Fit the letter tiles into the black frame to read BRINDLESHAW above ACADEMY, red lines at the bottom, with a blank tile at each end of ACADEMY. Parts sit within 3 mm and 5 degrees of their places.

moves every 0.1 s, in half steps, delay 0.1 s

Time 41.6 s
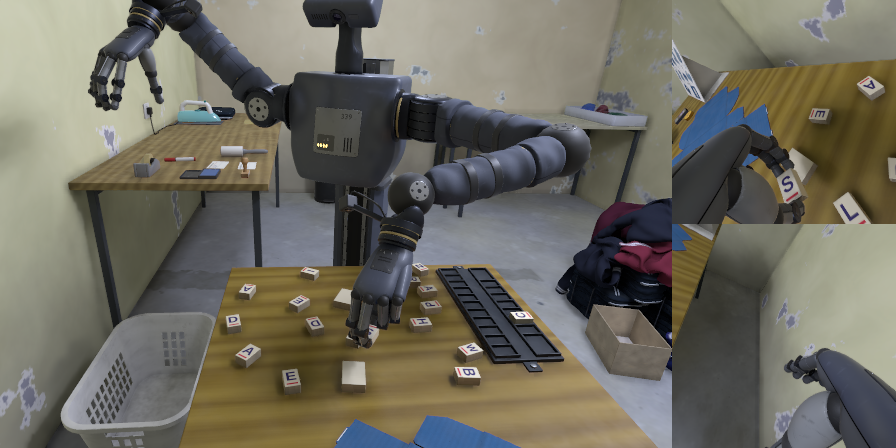C523 R404529458500600500462500407096t515488623i521606624m504606625r487607622l472604602e394483560 L518604386500600499549501587031t515479625i523432625m507433626r490459559l478459552e604542437

L572502573502540499500
L573502575502540499500
L572500573502540499500
L572502573502538499500
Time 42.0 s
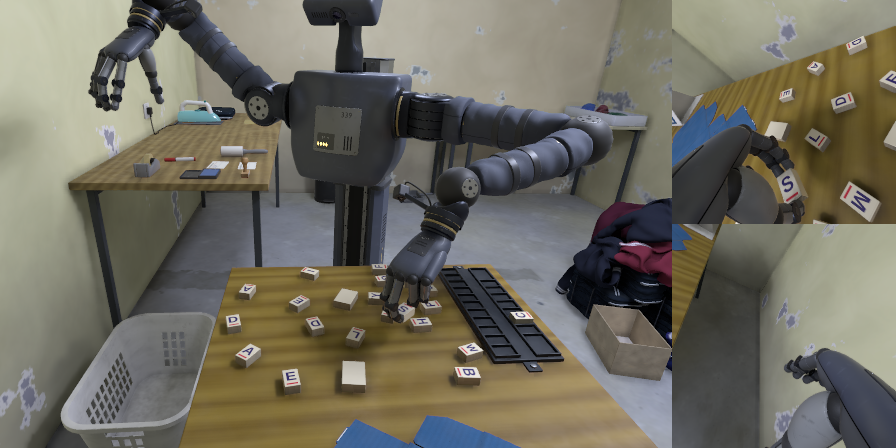C523 R404529458500600500462500407096t515488623i521606624m504606625r487607622l472604602e394482560 L533604403500600499573500569031t515479625i523432625m507433626r490459558l478459552e622540454

L572502573501538502500
L572500573500540500500
L572500573502540499500
L572502571502538499500
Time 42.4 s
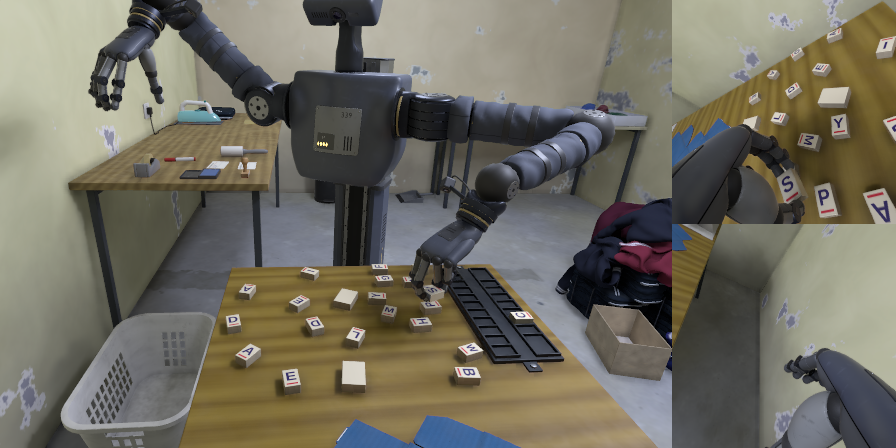C523 R404529458500600500462500407096t515488623i521606624m504606625r487607622l472604602e394482560 L549604419500600499589501545031t515479625i523432625m507433626r490459558l478459552e634540474

Re499500498 L565508565502536499500e522502581
L559514559502532499500
L547516546502526499500
L536518533502518499500
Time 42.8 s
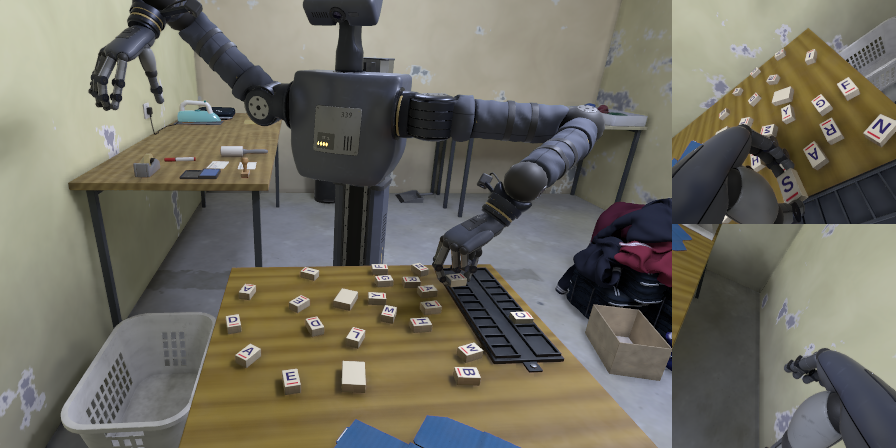C523 R404529458500600500462500407096t515488623i521606624m504606625r487607622l472604602e394482560 L563606434500600499598500519031t515479625i523432625m507433626r490459558l478459552e640539493

L522516519502512499500
L513512512502506499500
hold
L501502502
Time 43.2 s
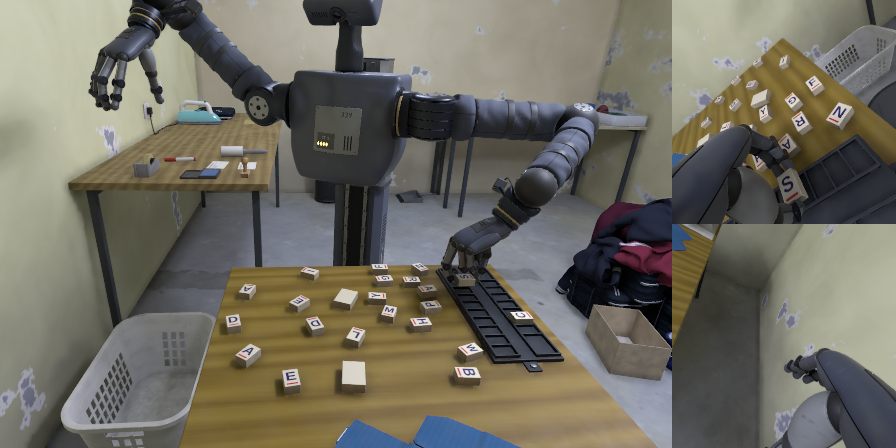C523 R404529458500600500462500407096t515488623i521606624m504606625r487607622l472604602e394483560 L569609439500600500600500509031t515479625i523432625m507433626r490459558l478459552e640539498

hold
hold
L499506498500506500500
L497510499500510500500
L497512499
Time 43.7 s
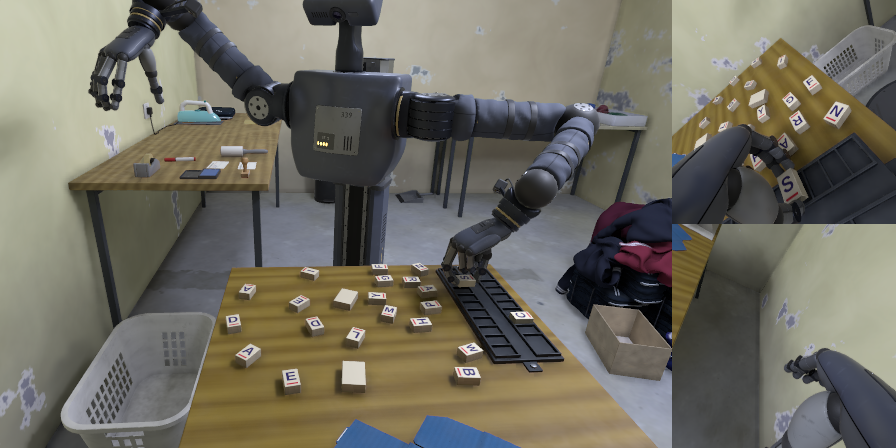C523 R404529458500600500462500407096t515488623i521606624m504606625r487607622l472604602e394483560 L569610439500600500600500508031t515479625i523432625m507433626r490459558l478459552e640539497

L497514499500502500500
L500514500
L501512502
L500510500
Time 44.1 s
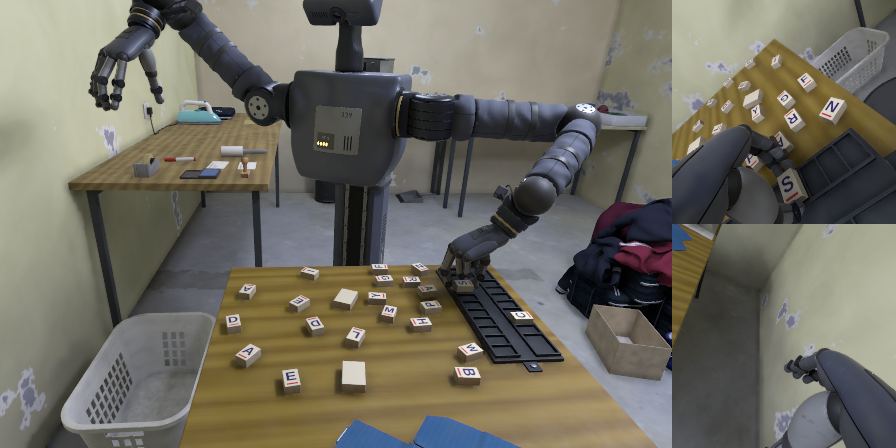C523 R404529458500600500462500407096t515488623i521606624m504606625r487607622l472604602e394483560 L569613439500600500600500505031t515479625i523432625m507433626r490459558l478459552e640539495

L500508500
hold
Lt499490498i500502500m500503500r500499499
hold
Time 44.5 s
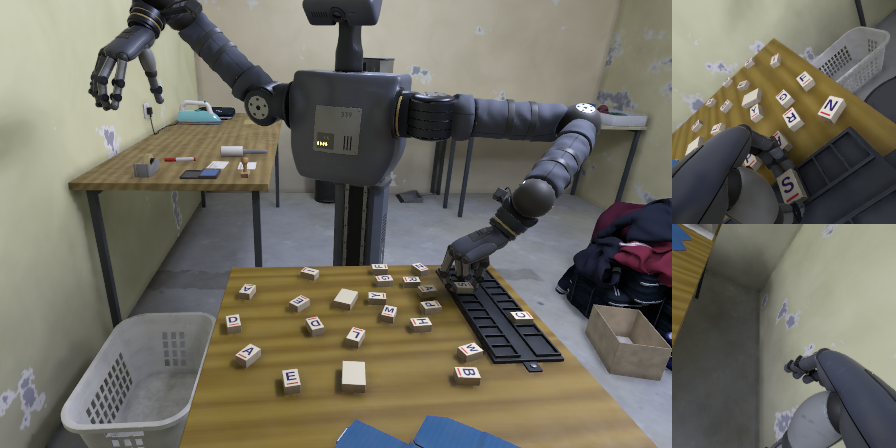C523 R404529458500600500462500407096t515488623i521606624m504606625r487607622l472604602e394482560 L568614439500600500600500505031t515480625i523433625m507435625r490459558l478459552e640539494

hold
Lt500495499i500501499m500502500
L502504499t501500500i500500499m500501500r500501500
Lt500502500i500498500m500499500
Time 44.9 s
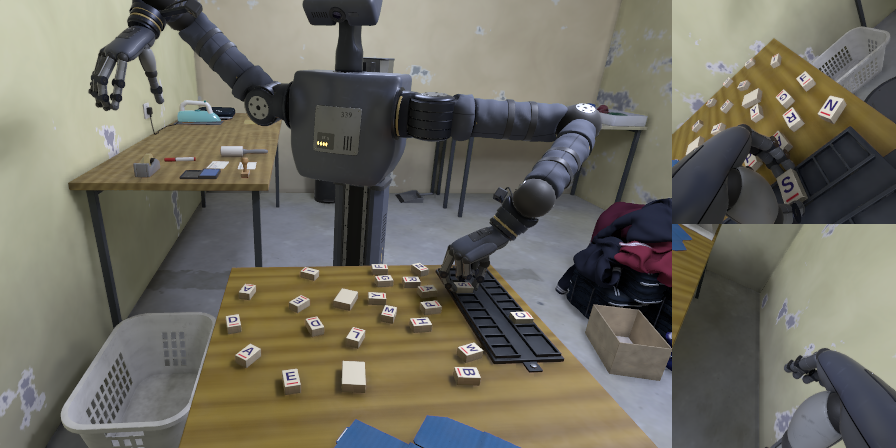C523 R404529458500600500462500407096t515488623i521606624m504606625r487607622l472604602e394483560 L568614439500600499600501505031t515480625i523433625m507434625r490458557l478459552e640539494

L502502499t500502500i500497500m500497500
L502498499t500503500i500496500m500495500
L500490500t500506500i500491501m500488501r500500502l500500502
L491478499500502500500t500506500i500489501m500487501l501502503
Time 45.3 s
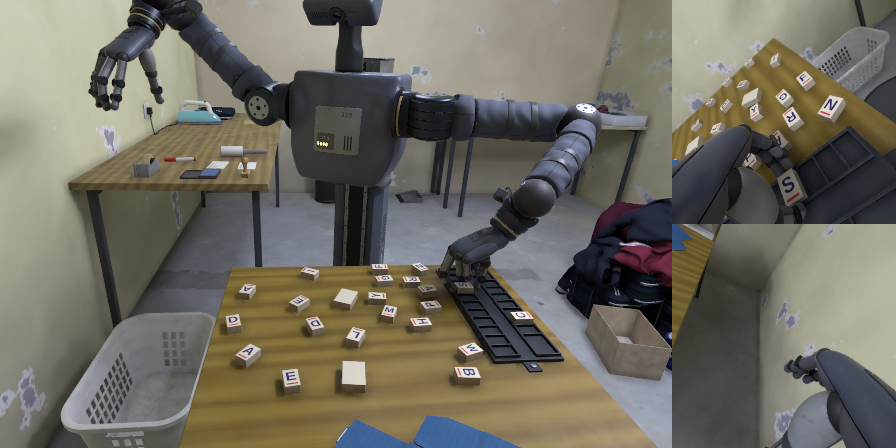C523 R404529458500600500462500407096t515488623i521606624m504606625r487607622l472604602e394483560 L569614439500600500600500505037t516483625i523430625m507432625r490459557l478459552e640539494

L480470497500504500500t500503499i500492500r500501506l501503503
L459468494500508500500t500501500l500502503
L441470490500512500500r500500502
L420480487500514500500r500500502l500500502
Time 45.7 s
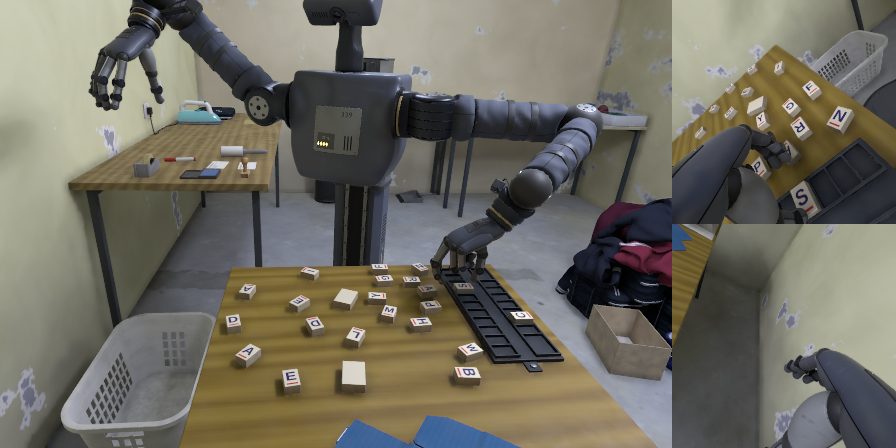C523 R404529458500600500462500407096t515488623i521606624m504606625r487607622l472604602e394483560 L564608438500600500600500501053t515488624i524420625m507419626r491460563l479461556e639539492

L404492485500518500500t500499500l501500502
L396498484500520500500
L393500483500520500500r499500502l500500502
L393502483500520500500e432500387
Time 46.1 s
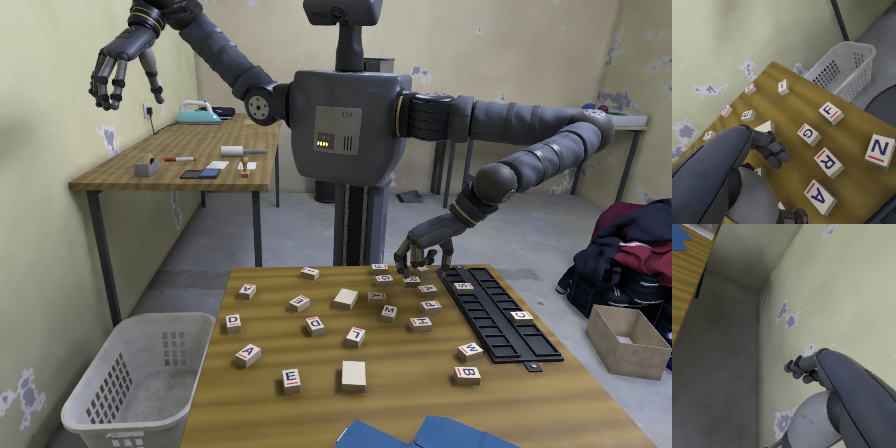C523 R404529458500600500462500407096t515488623i521606624m504606625r487607622l472604602e394482560 L544605435500600500599500488053t515488625i524419625m507419626r491460564l479462558e633540470

L395504482500520500500r500500501e424496394
L402508483499518503500e421498410
L412514486499516503500e426504428
L432516489500512500500
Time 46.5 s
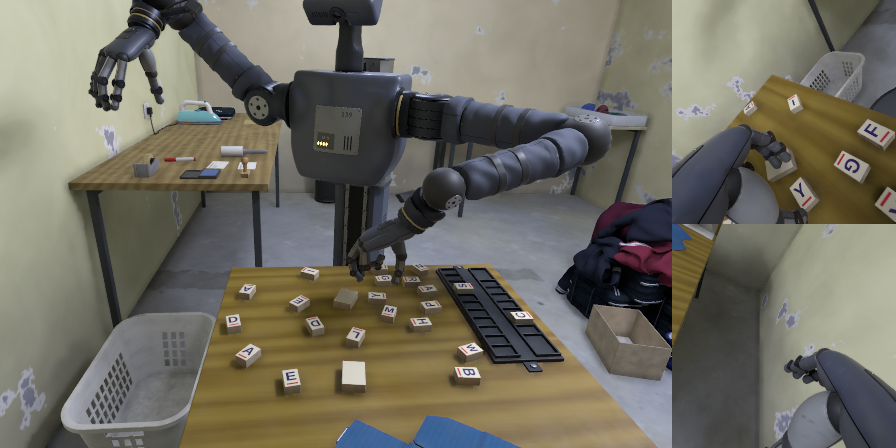C523 R404529458500600500462500407096t515488623i521606624m504606625r487607622l472604602e394483560 L521607431500600500596500473053t515487625i524419625m507419626r490460566l478462559e616540447

L450516493500508500500
L471514496499506503500
L485512499
L494506500
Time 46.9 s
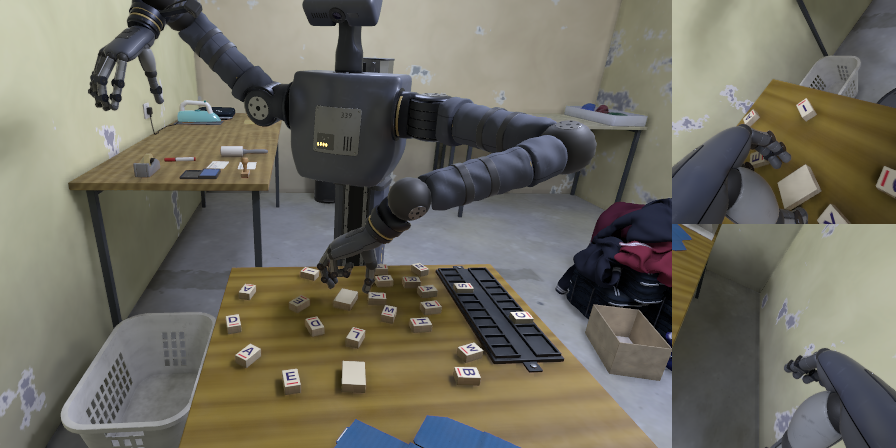C523 R404529458500600500462500407096t515488623i521606624m504606625r487607622l472604602e394483560 L509610429500600500594500466053t515487625i524419625m507419626r490460566l478462559e605541438

hold
hold
L502512499t500496500i500504500m500505500
L502522499t500495500i500505500
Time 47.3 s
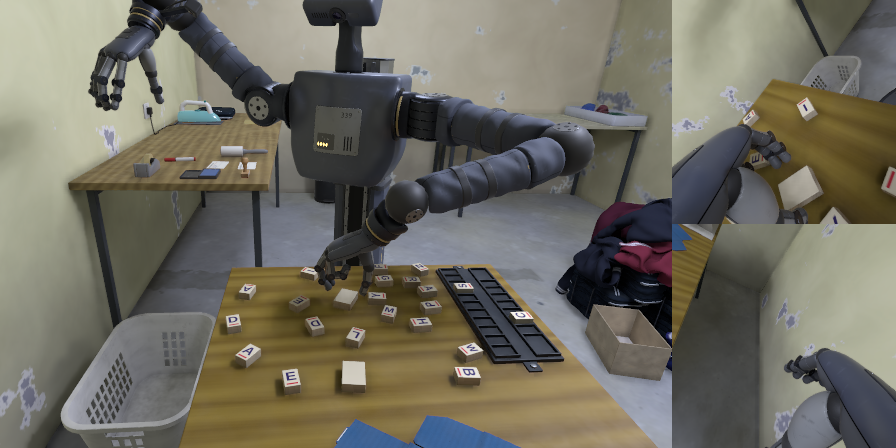C523 R404529458500600500462500407096t515488623i521606624m504606625r487607622l472604602e394483560 L508611429500600500594500466053t515487625i524419625m507419626r490460566l478462559e604542437

L500524500i500505500m500506500
L500520500t499496500i500505500m500506500
L500512500t499496500i500505500m500506500
L500506500t500496500i500505500m500506500
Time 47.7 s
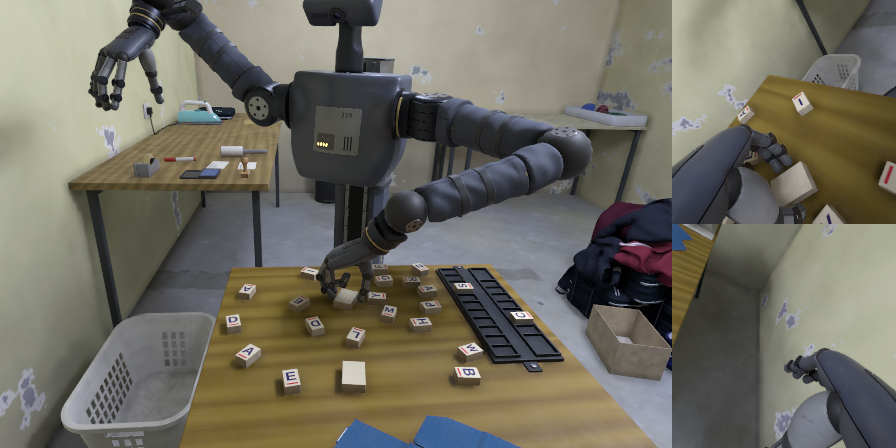C523 R404529458500600500462500407096t515488623i521606624m504606625r487607622l472604602e394483560 L508616429500600500594500466042t515483625i524425625m507426626r490460566l478462559e603544437

Lt500496500i500504500m500506500
Lt500495500i500504500m500506500
L500494500t500500499i500504500m500501500
L500488500i500502500
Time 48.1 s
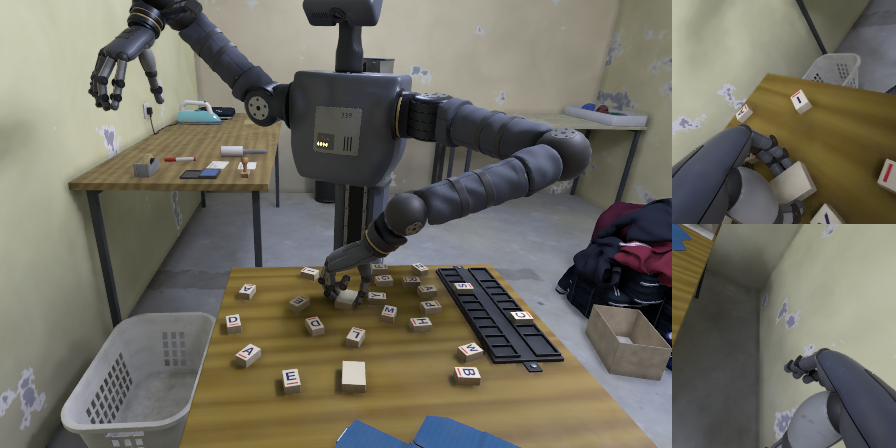C523 R404529458500600500462500407096t515488623i521606624m504606625r487607622l472604602e394483560 L508617429500600500594500466033t515479625i524431625m507432626r490460566l478462559e603544437

L500480500t500494499m500504499
L500472500t501489499i500502499m499506498r500500497l501499498
L500464500
L500460500r500500497l501499497
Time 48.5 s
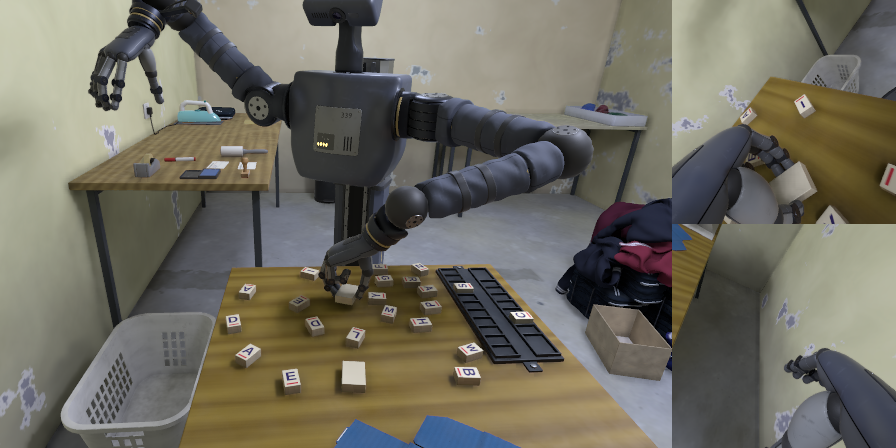C523 R404529458500600500462500407096t515488623i521606624m504606625r487607622l472604602e394483560 L508612429500600500594500466031t515479624i524432625m507433626r490460565l479461559e604543437

L501468502m500505498r500500497
L500480500r500500497l500500498
L500490500r500500497l500500498
hold
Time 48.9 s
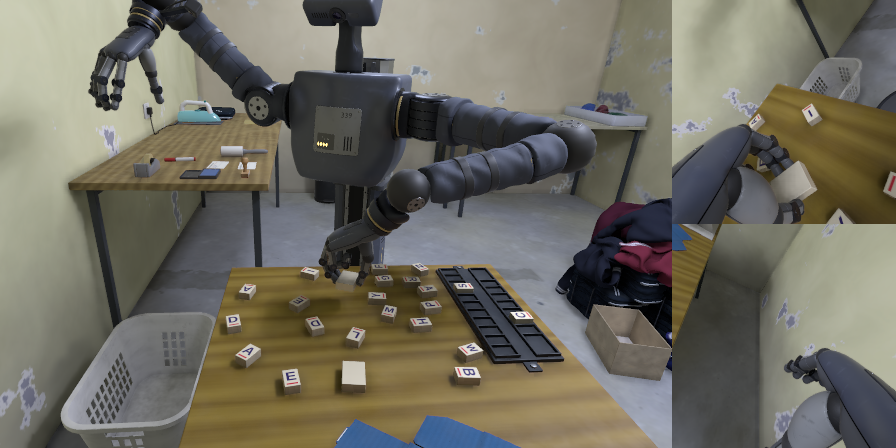C523 R404529458500600500462500407096t515488623i521606624m504606625r487607622l472604602e394483560 L508606429500600500594500466031t515478625i524431625m506433626r490460561l479460556e605541438

Lt500492499r500499498l500499498
hold
B500500501
Lr499499499l500499499 B500500511
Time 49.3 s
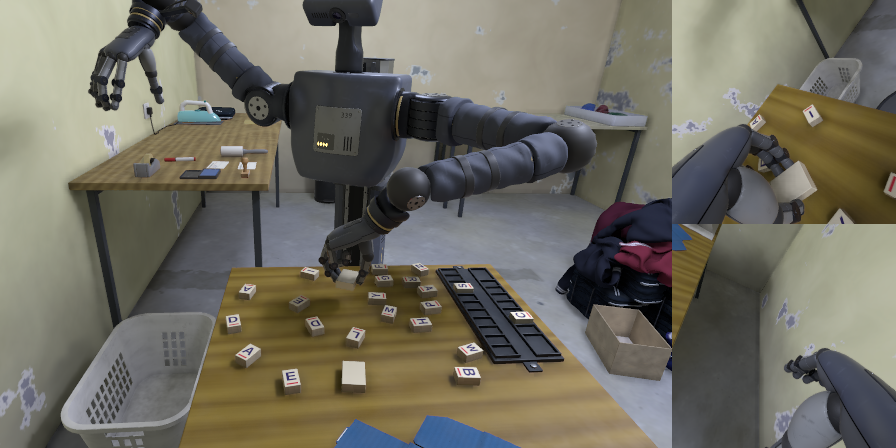C523 R404529458500600500462500407096t515488623i521606624m504606625r487607622l472604602e394483560 L508605429500600500594500466031t515478625i524431625m506433626r491459559l479459553e605541438

B500500528
R504500499 B500500545
L504502499500500500500 B500500555
L504500499 B501500558
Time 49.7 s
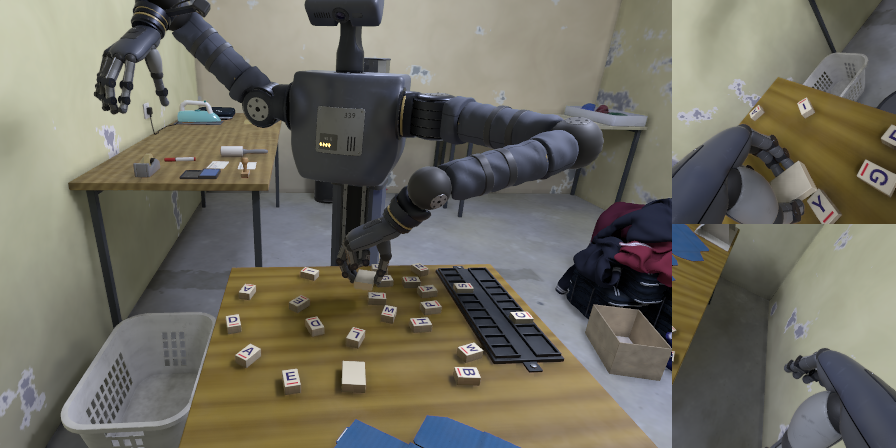C523 R413529448500600500472500404096t515488623i521606624m504606625r487607622l472604602e393483551 L519605429500600500597500475031t515478625i524431625m506433626r490458558l478459552e613541445

R502498499 L503500501 B501500554
B500500542
R496500501 B500500524
L496498501
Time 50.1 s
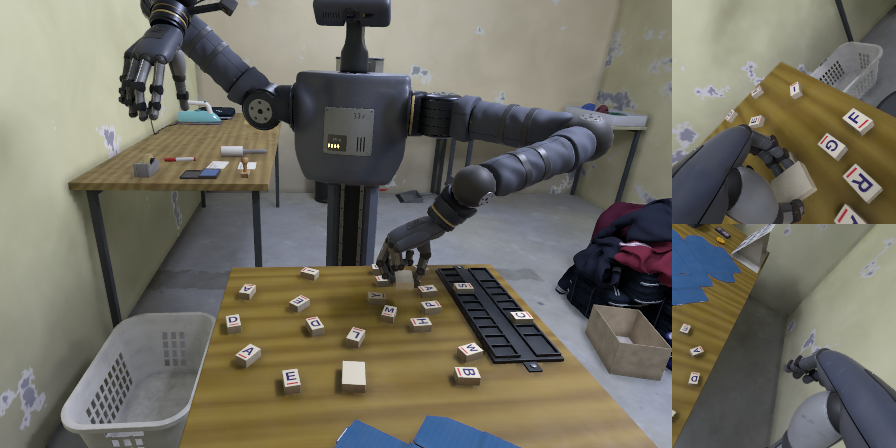C523 R429529434500600500486500401096t515488623i521606624m504606625r487607622l472604602e394482531 L537606432500600500600500490031t515478625i524432625m506433626r490458558l478459552e627541463

R494500502
hold
hold
R503500501
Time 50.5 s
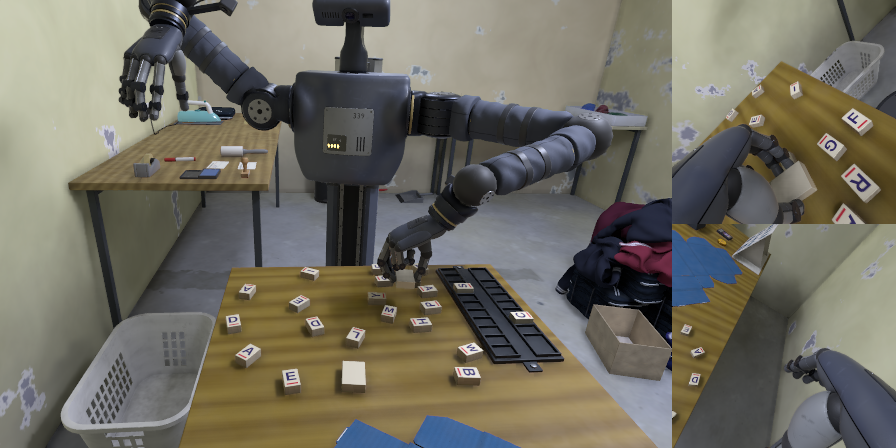C523 R428529434500600500487500401096t515488623i521606624m504606625r487607622l472604602e394483530 L536605432500600500600500490031t515478625i524432625m506433626r490458558l478459552e628541464

Lt499492498r500499499
hold
hold
L508496504
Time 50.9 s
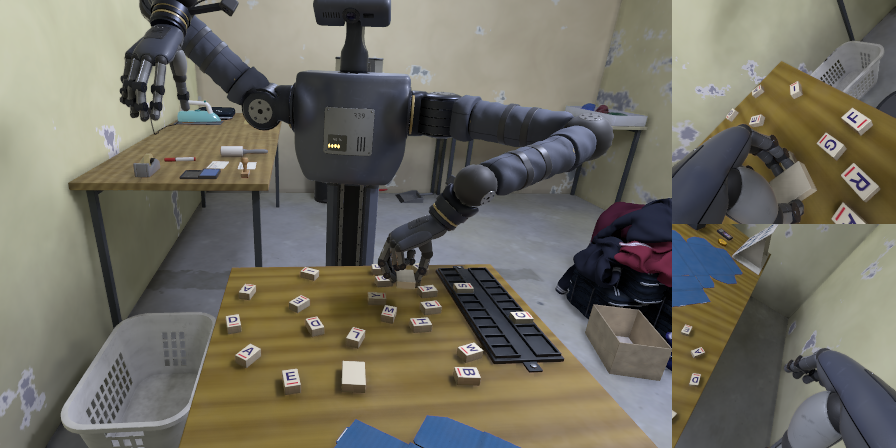C523 R428529434500600500487500401096t515488623i521606624m504606625r487607622l472604602e394483530 L537605432500600500600500490031t515478624i524432625m506433626r490458557l478459552e628541464

L519494510500498500500
L532494518500496500500
L547498527500494500500
L565500536500492500500
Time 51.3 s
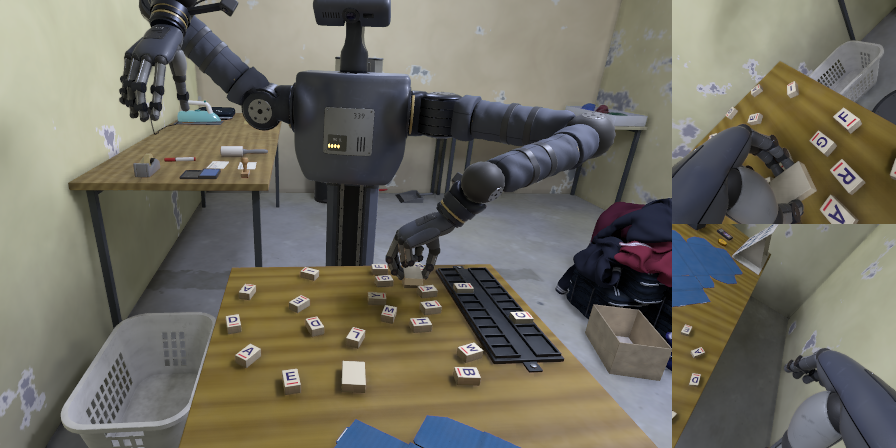C523 R428529434500600500487500401096t515488623i521606624m504606625r487607622l472604602e394483530 L541604434500600500600500492031t515478624i524432625m506433626r490457557l478459552e631541468

L578500541500492500500
L583500544500492500500
L584500547502492499500
L586500547502490499500
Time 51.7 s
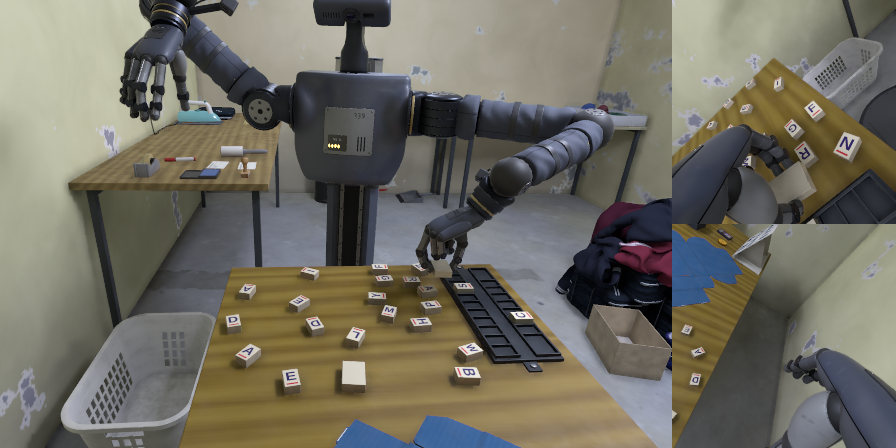C523 R429529434500600500487500401096t515488623i521606624m504606625r487607622l472604602e394483530 L557605442500600499600500498031t515478624i524432625m506433626r490457557l478459552e642541486

L585500545502490499500
L578506541502492499500
L568512539500492500500
L554516529499494498500e503500565
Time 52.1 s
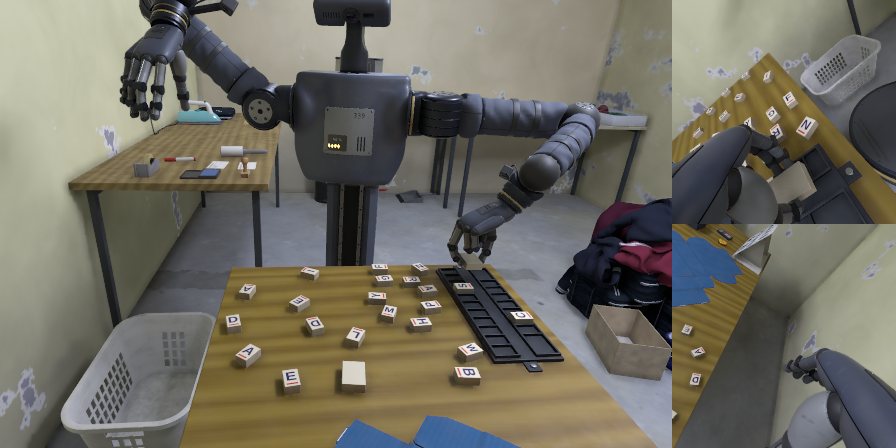C523 R429529434500600500487500401096t515488623i521606624m504606625r487607622l472604602e394483530 L577605453499600500600501506031t515478624i524432625m506433626r490457557l478459552e648539510

Re502502499 L540518521501496497500e500504545
L526516514
L513512506500498500500
L505506502
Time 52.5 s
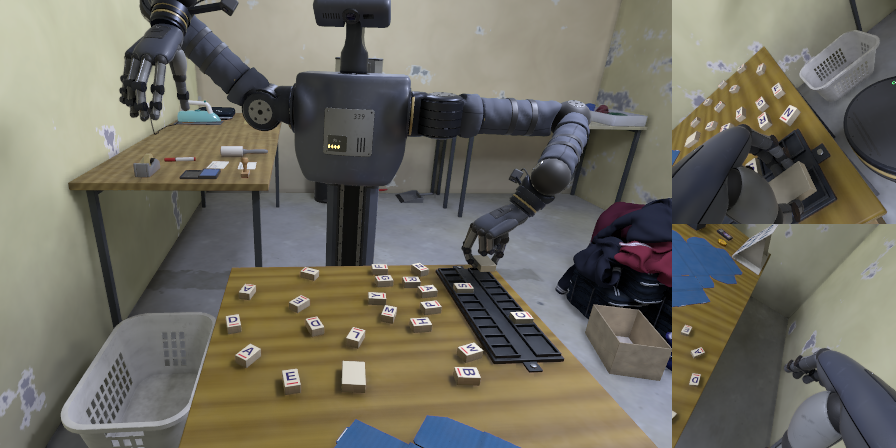C523 R429529434500600500487500401096t515488623i521606624m504606625r487607622l472604602e394483530 L585609458500600500600500509031t515478624i524432625m506433626r490457557l478459552e648539521

hold
hold
hold
L498506501500504500500
L498510501
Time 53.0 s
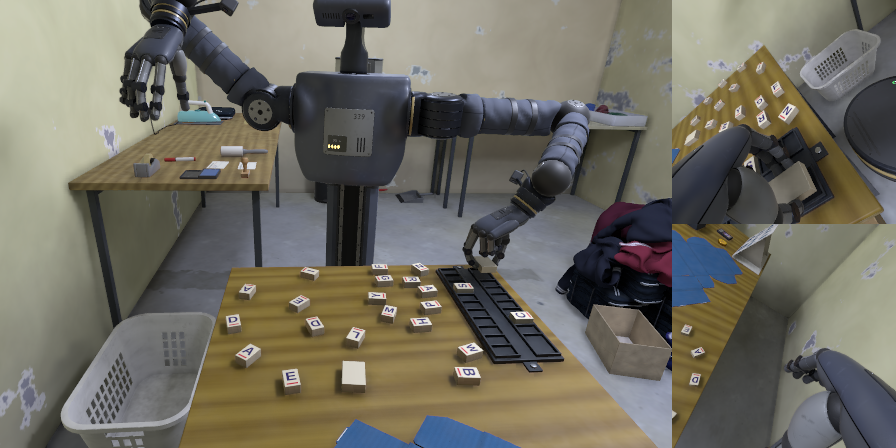C523 R429529434500600500487500401096t515488623i521606624m504606625r487607622l472604602e394483530 L585609458500600500600500509031t515478624i524432625m506433626r490457557l478459552e648539522

L499512498502502499500
L499514498
L500514500
L501512502t501492499i499503500
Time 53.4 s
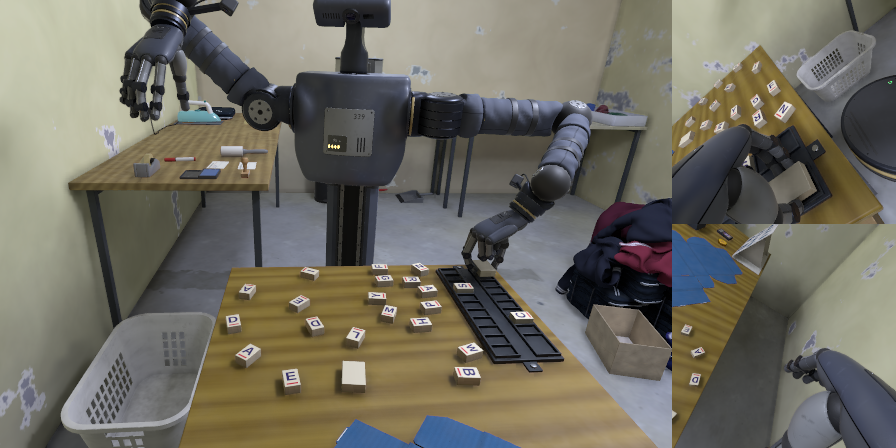C523 R429529434500600500487500401096t515488623i521606624m504606625r487607622l472604602e394483530 L585612458500600501600500507031t515478624i524432625m506433626r490457557l478459552e649539519

L501510502
L498506501
L500506500500500500500
Lm500503500
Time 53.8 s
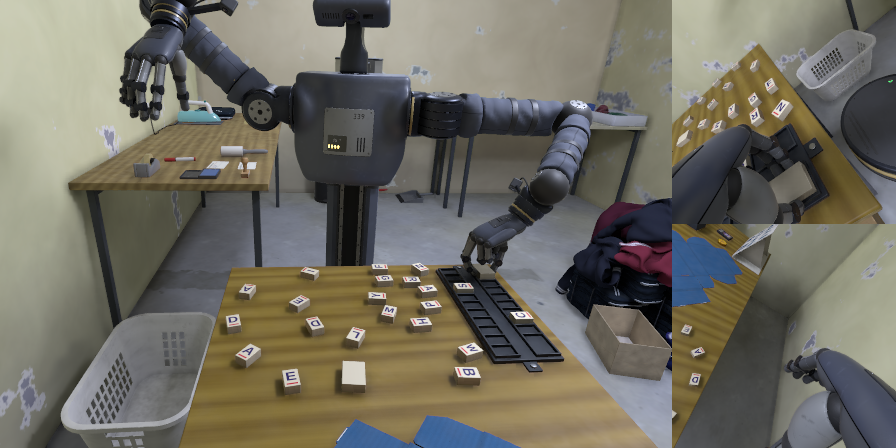C523 R428529434500600500487500401096t515488623i521606624m504606625r487607622l472604602e394483530 L585614458500600500600500507031t515479624i523432625m506433625r490457557l478459552e649539519

L502504499500500500500
hold
Lt500493499i500502499m500502500
Lt500498500i500501500m500501500
L502502499t500501500i500499500m500499500
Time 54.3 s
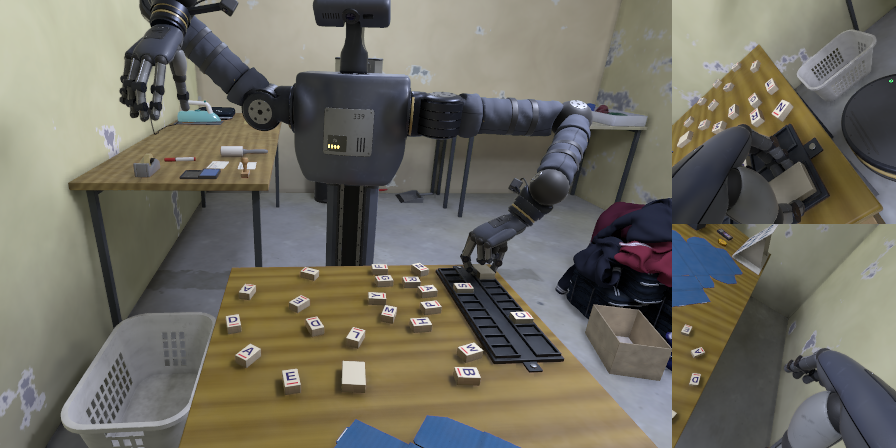C523 R428529434500600500487500401096t515488623i521606624m504606625r487607622l472604602e394483530 L585614458500600500600500507031t515479625i523432625m506434625r490457557l478459552e649539519

Lt500502500i500498500m500498500
Lt500503500i500496500m500496500
L500496500t500504500i500495500m500495500
L498488501t500508500i500489500m500486501r500500503l500501502
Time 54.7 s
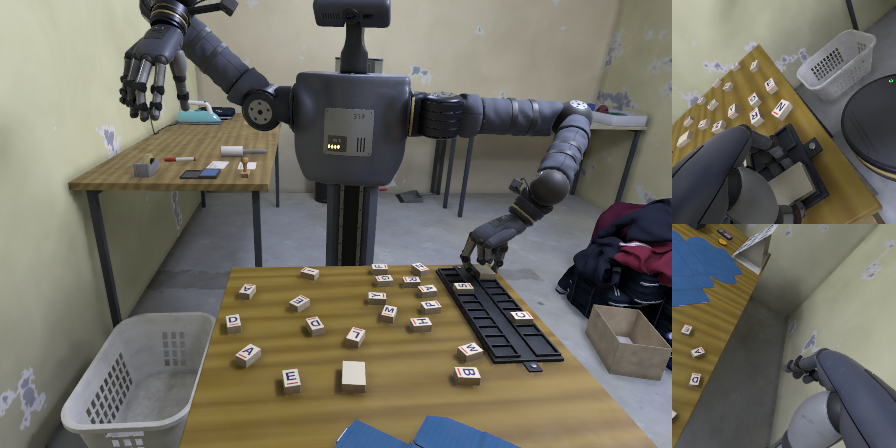C523 R428529434500600500487500401096t515488623i521606624m504606625r487607622l472604602e394483530 L585614458500600500600500507035t515482625i523430625m506432624r490457557l478459552e649539519

L492478496t500505500r500500504l501503503
L482470492m500493501r500500504l501502504
L467468485500502500500r500503504l500500502
L451470478500504500500r500502504l500500502
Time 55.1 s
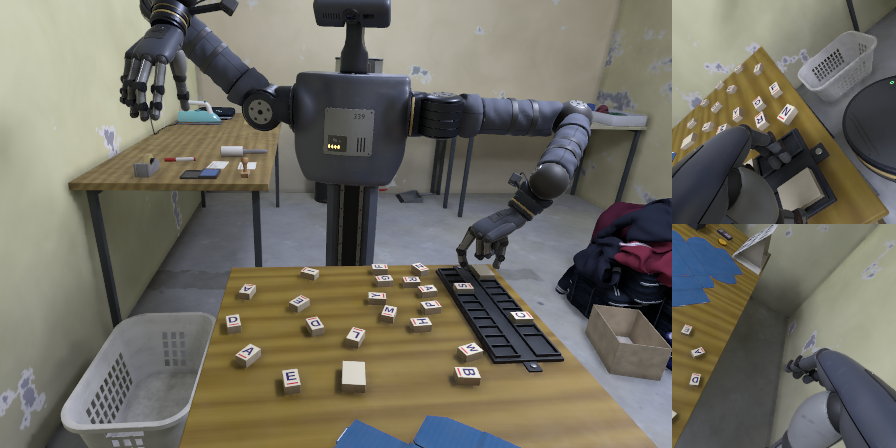C523 R429529434500600500487500401096t515488623i521606624m504606625r487607622l472604602e394483530 L583610457500600500600500507053t515488625i523420625m506419625r490458561l479461555e649539519

L433480470500504500500l500500502
L420492464500504500500r500500502
L413500462500504500500r500500502l500500502
L410500459500504500500e472502391
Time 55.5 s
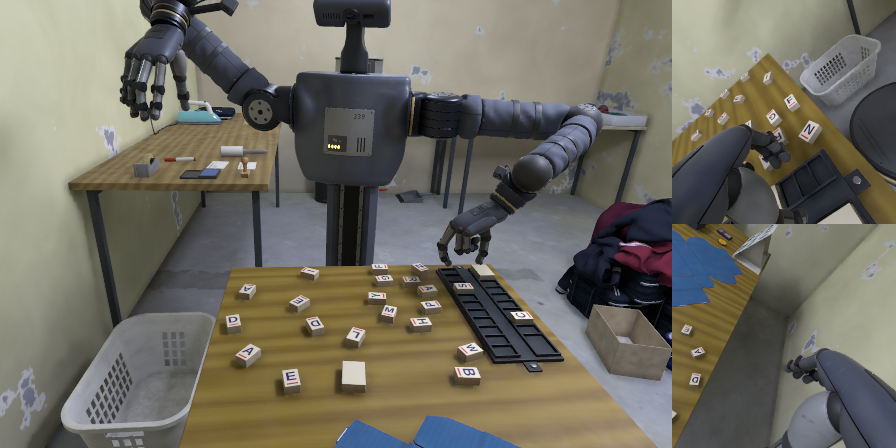C523 R429529434500600500487500401096t515488623i521606624m504606625r487607622l472604602e394483530 L569605451500600500600500504054t515488625i523419625m506419626r490460565l478461558e647540503

L408500460501504502500e461496391
L410500459498504501500l501500501
L411502461498504501500
L411504461498504501500
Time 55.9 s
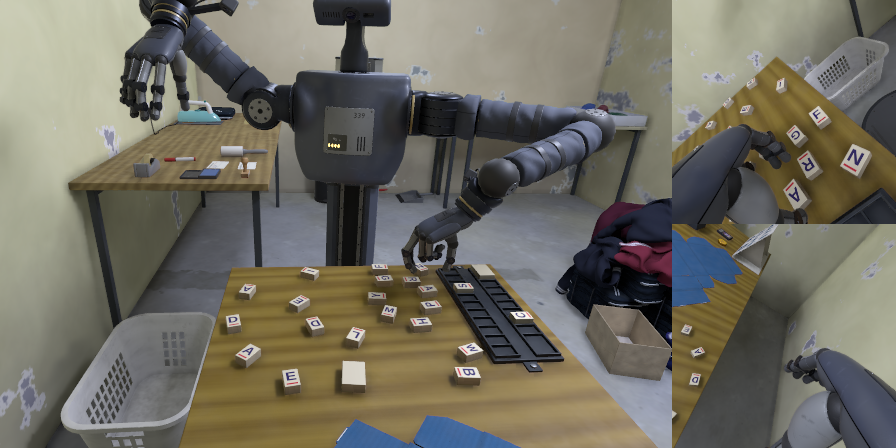C523 R429529434500600500487500401096t515488623i521606624m504606625r487607622l472604602e394482530 L549605442501600500600499501054t515488625i523419625m506419626r490460566l478461559e639540479

L418508463498504501500
L428512467501504502500e440500431
L444516476e451502450
L459516481498502501500
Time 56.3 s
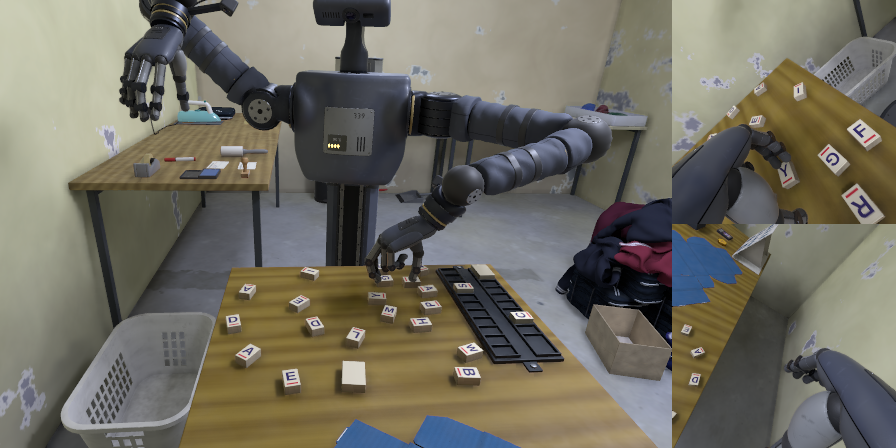C523 R428529434500600500487500401096t515488623i521606624m504606625r487607622l472604602e394483530 L531607434500600501600500498054t515488625i523419625m506419626r490460566l479461560e625541461

L474514488
L487512494
L493506498
hold
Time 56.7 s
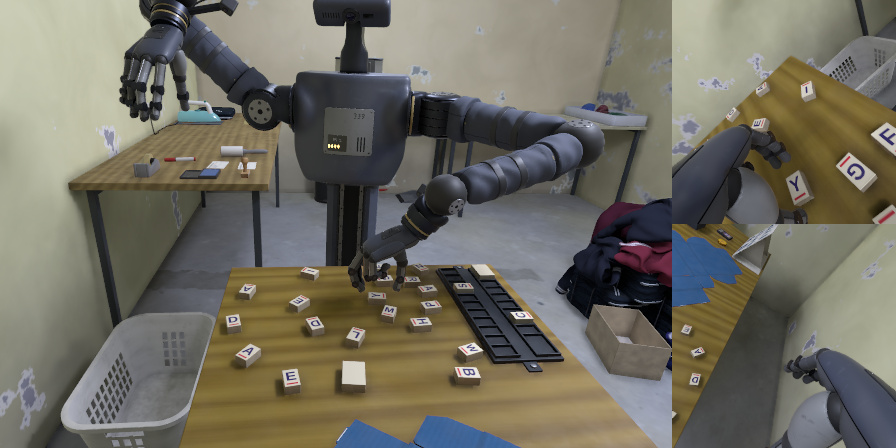C523 R429529434500600500487500401096t515488623i521606624m504606625r487607622l472604602e394483530 L524611431500600500600500496054t515488625i523419625m506419626r490460566l479461560e619543455

hold
L503500501
L503502501t500496500i500504500m500505500
L500512500t500495500i500505500
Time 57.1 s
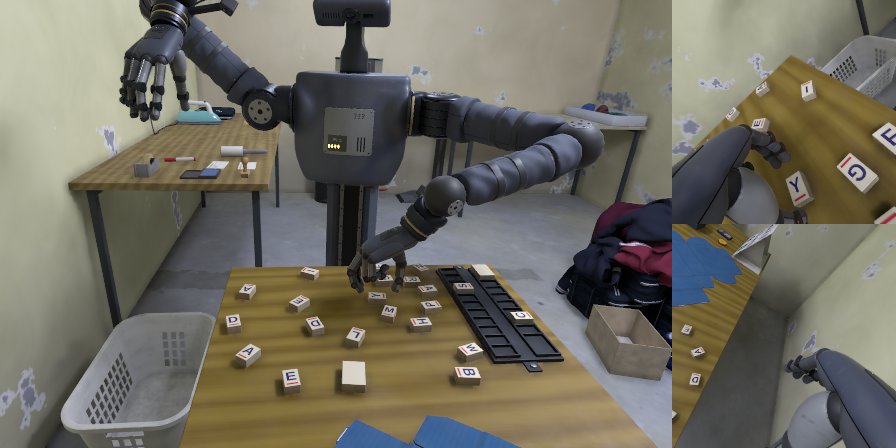C523 R428529434500600500487500401096t515488623i521606624m504606625r487607622l472604602e394483530 L524611431500600500600500497053t515488625i523419625m506419626r490460566l479461560e619543455

L500522500m500505500
L500524500t500495500i500505500m500505500
L500520500t500495500i500505500m500505500
L500512500i500505500m500506500
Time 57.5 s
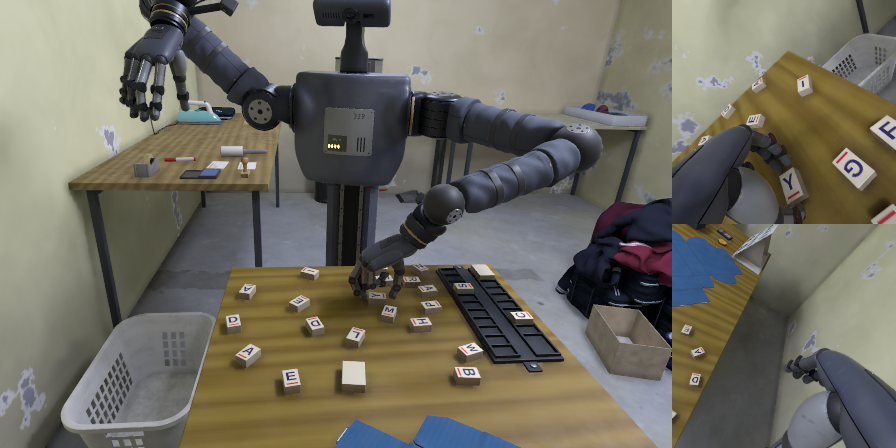C523 R428529434500600500487500401096t515488623i521606624m504606625r487607622l472604602e394483530 L524615430500600500600500497041t515482625i523426625m506426626r490460566l479461560e619545455

L500504500t500495500i500505500m500506500
Lt500495500i500505500m500506500
Lt500499500i500505500m500501500
L500496500t500496499i500501500m500502499
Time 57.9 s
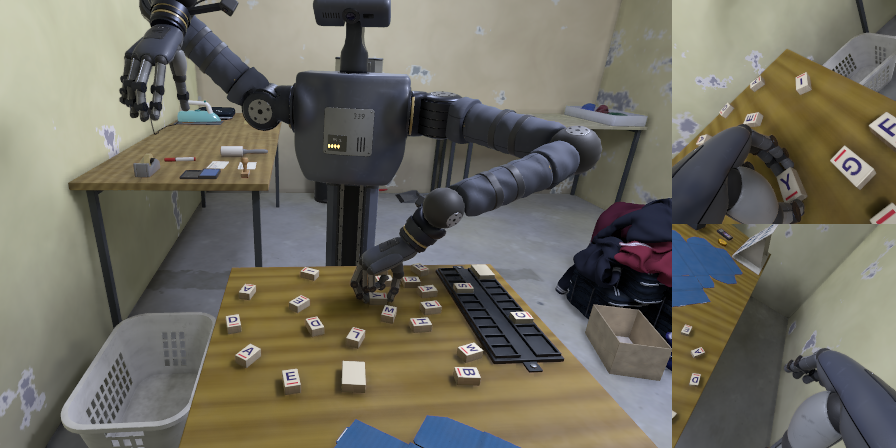C523 R428529434500600500487500401096t515488623i521606624m504606625r487607622l472604602e394483530 L524616430500600500600500497032t515479625i523431626m506432626r490460566l479461560e618546455

L501490502t500491498i500502499m500504498r500500497l500500498
L508478504t501490498
L518470504t501490498i500504499m500505498r500500497l501500497
L535466508500498500500r500500497
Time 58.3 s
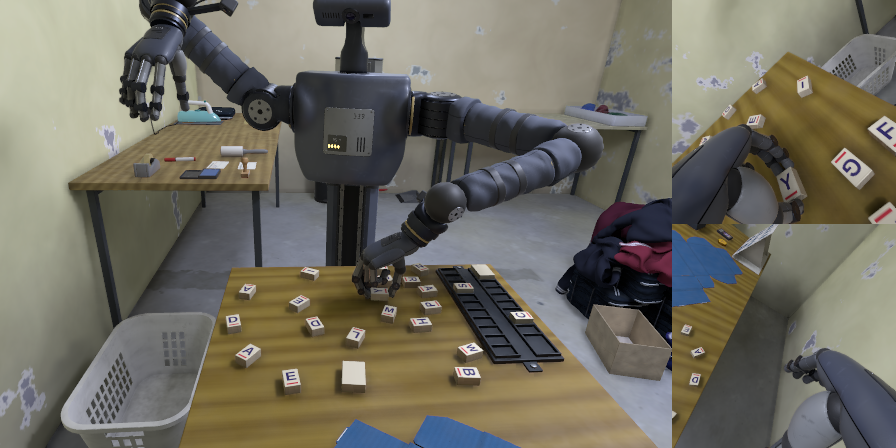C523 R428529434500600500487500401096t515488623i521606624m504606625r487607622l472604602e394483530 L525613431500600500600500497031t515478625i524431625m507432625r490460564l479461558e619545456

L552468514r500500497l501499497
L569472519500496500500r500500497e553480555
L581478523500494500500
L588484524500494500500r500499497l500500498
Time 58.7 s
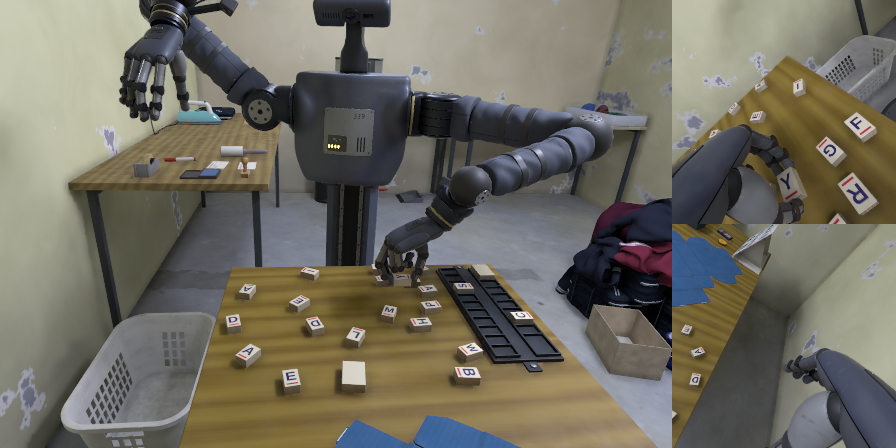C523 R429529434500600500487500401096t515488623i521606624m504606625r487607622l472604602e394483530 L538606434500600500600500499031t515477624i524431625m507432625r490460561l479460555e629541465

L591490526502496499500
L592494528502496499500
L593498525502494499500r500499499l500499499
L593500525502494499500
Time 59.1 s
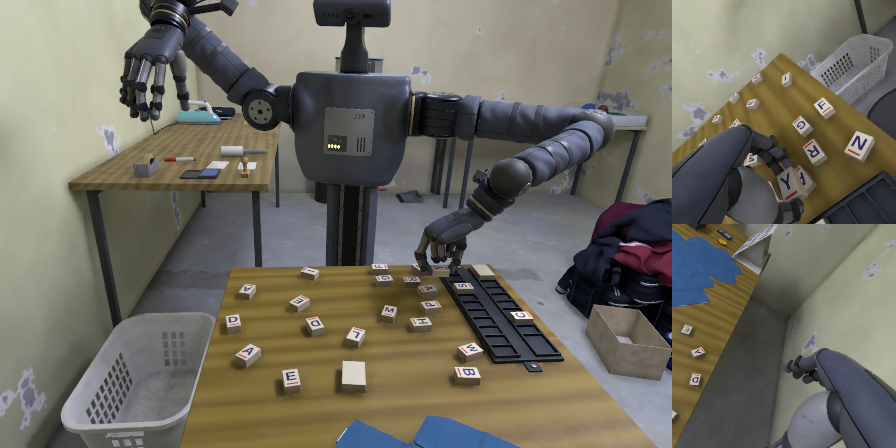C523 R429529434500600500487500401096t515488623i521606624m504606625r487607622l472604602e394483530 L558604440500600500600500503031t515477624i524431625m507432625r490459558l479460553e641541484

L591502526500496500500
L583508522499496498500
L574514519501496497500
L559516514502496499500
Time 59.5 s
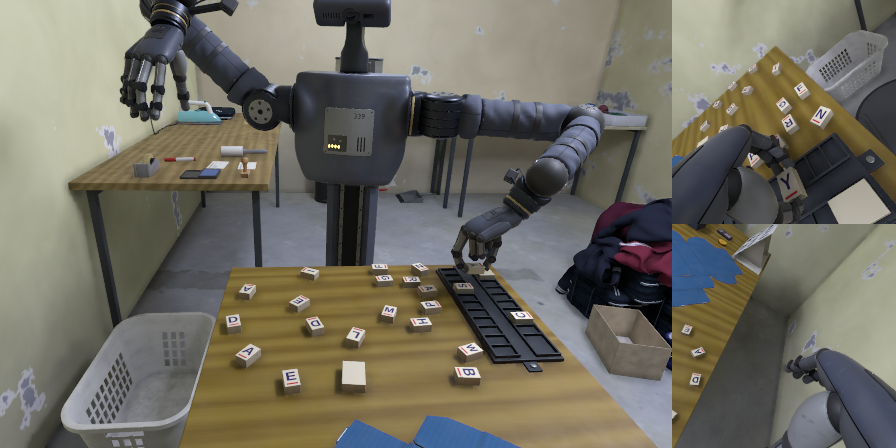C523 R429529434500600500487500401096t515488623i521606624m504606625r487607622l472604602e394483530 L577606445500600500600500507031t515477624i524431625m507432625r490458558l479459552e647540504

L543516512
L526514507
L514512503
L507508502
